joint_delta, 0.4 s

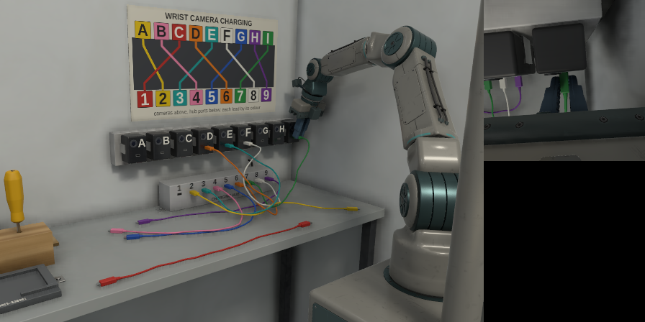R joints 45 38 36 72 -17 55 -12, 682 -242 184, 38 0 -93, 1 -100 0, 12. Torso joints 458. Camera -347 766 401, 78 -59 -21, -60 -80 2

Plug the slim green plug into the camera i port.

R501500501501501500499515
